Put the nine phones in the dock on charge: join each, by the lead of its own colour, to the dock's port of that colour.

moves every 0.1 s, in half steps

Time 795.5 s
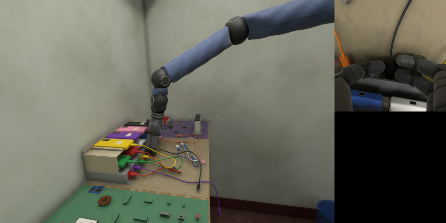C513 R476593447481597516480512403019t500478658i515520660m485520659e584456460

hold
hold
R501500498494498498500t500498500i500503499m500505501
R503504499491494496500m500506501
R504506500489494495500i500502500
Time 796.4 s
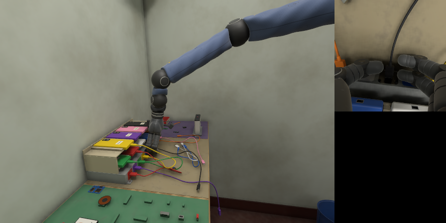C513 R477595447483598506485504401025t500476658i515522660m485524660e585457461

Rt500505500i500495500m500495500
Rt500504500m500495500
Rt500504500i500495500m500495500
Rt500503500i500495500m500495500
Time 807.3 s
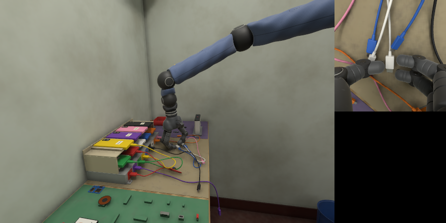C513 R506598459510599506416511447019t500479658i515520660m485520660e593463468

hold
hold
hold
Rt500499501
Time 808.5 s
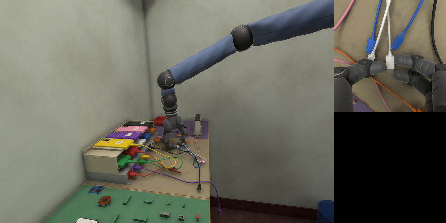C513 R506598458510599506416511447011t500482659i515516660m485516660e593463468

R502496496t500499500i500495500m500495500
Rt500500499i500500499m500499500
Rt500502498i500499499m500499499
Rt500503498
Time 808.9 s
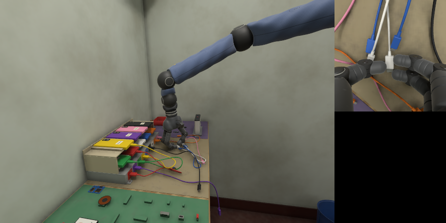C513 R506598458510599506416511447010t500482659i515515660m485514660e594463468

R498496499500498500500t500504498i500498499m500498498
R489492500499492502500t500503499m500498499e489496491
R480490500498488504500
R473492502496484505500t500503499i500497499m500498499
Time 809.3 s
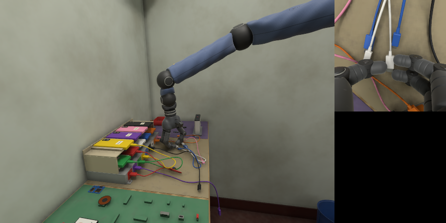C513 R504597459508600506418510443009t500483658i515515660m485514660e592461467

R472496504496482505500t500504498i500496499m500497499
R475500503498484506500
R482502501498486504500t500503498i500497499m500498499
R491500501t500501499i500499499m500499499
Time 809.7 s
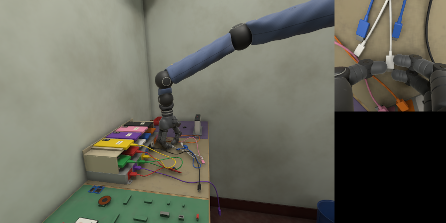C513 R498597460505600504426506433008t500483658i515515660m485513660e591461466

R496500498499498502500t500499500i500501499m500501500
Rt500498500i500502499m500503500
Rt500496500i500504500m500505500
hold
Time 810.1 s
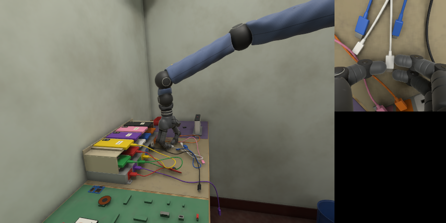C513 R498598460504600503426505432013t500481658i515516659m485515660e591462466

Rt500497500
Rt500499500m500502500
R501492498i500501500
R501482498
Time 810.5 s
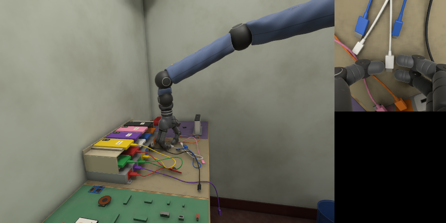C513 R498597460504600503426505432018t500478658i515519660m485519660e591462466

R501468498501500503500
R503454497504500510500
R505444498508500516500e536466534
R508448497508500516500e533468531
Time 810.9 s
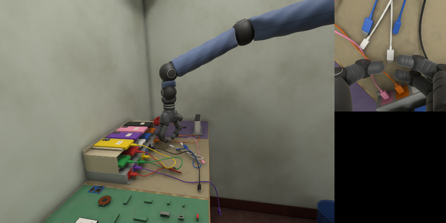C513 R498587460495600508426502433018t500478658i515519660m485519660e597455472

R506456496507500514500
R503476497
R499490497
hold
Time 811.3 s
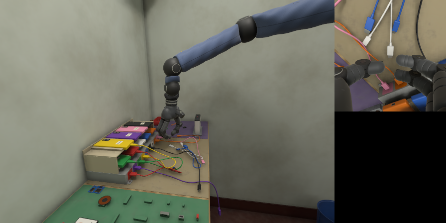C513 R498583460491599510426500433018t500478658i515519660m485519660e601452475

hold
hold
hold
R508520492501498498500
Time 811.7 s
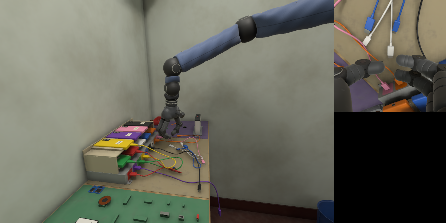C513 R499585459492599510427501432018t500478658i515519660m485519660e601453475

R512546488500496494500
R512554486500494494500
R509548489500496494500
R507536494
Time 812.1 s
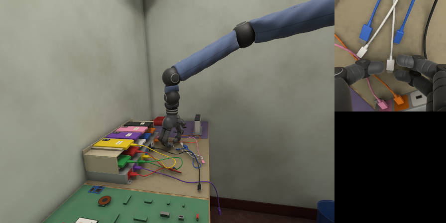C513 R500596458496599510429504430018t500478658i515519660m485519660e598458472

R504526495e489516489
R502512496e492508492
Rm500501501
hold
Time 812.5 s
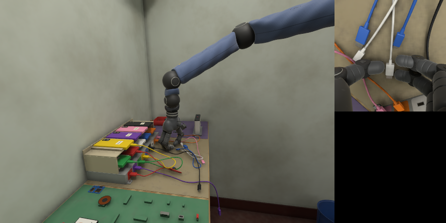C513 R501598457496599510429504430018t500478658i515518659m485519660e597460471

Ri500502502
Rt500504501i500498502m500496500
Rt500505501i500497502m500495500
Rt500505500i500496501m500495499
Rt500504500i500496501m500495500
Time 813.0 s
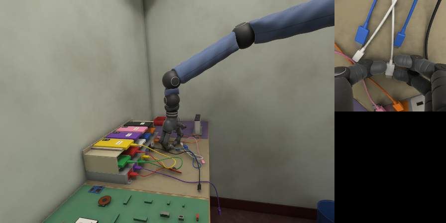C513 R500598457496599510429504430010t500483659i515516660m485516660e597460471

Rt500499500i500495501m500500499
hold
Ri500495500m500500499
Ri500495500
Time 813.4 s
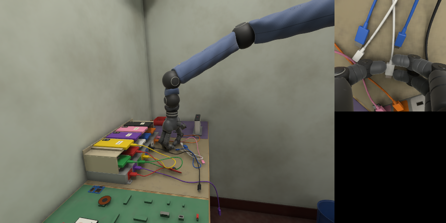C513 R500598457496599510429504430009t500482659i515511660m485516660e597460471

Ri500495500
Ri500495500
Rt500501499i500500501
Rt500505498i500498499m500498499
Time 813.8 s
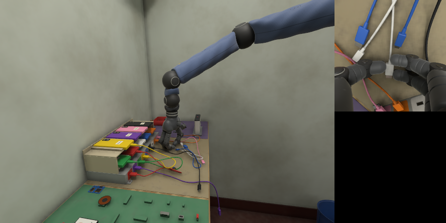C513 R500598457496599510428504430009t500481659i515509660m485516660e597460471

R504498500
R503486499
R503470499
R501460498t500503499m500497500
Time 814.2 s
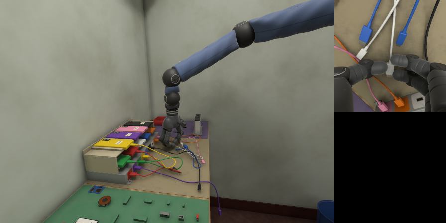C513 R501594458496599510428504430006t500484658i515509660m485515659e598458472

R499460497i500497498m500497499
R499472497t500504498i500496498m500496499
hold
Rt500505497i500495498m500495498
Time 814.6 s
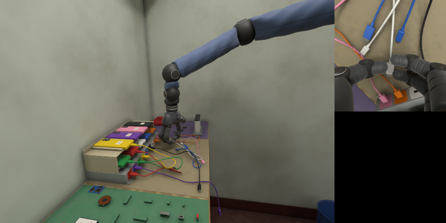C513 R501590457496599510429504430006t500484658i515509660m485515660e598455473

hold
Rt500507497i500494497m500494497
hold
R503492497502500501500
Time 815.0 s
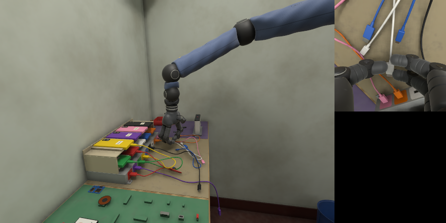C513 R501590457496599510429504430006t500484659i515509661m485515660e598455473

R503484497503500503500t500508495i500493496m500493497
R503472497504498506500
R506462496506498507500
R508452497507500509500
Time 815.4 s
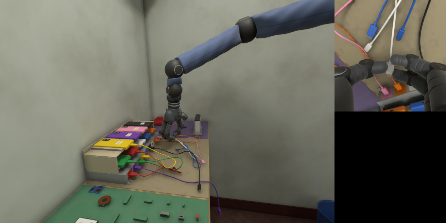C513 R501584457491599514429503430006t500484659i515509661m485515660e601452475

R508442497509500510500e522468516
R512432498510502513500e524460516
R509420499512502514500e531458519
R510412502514500514500e532454517
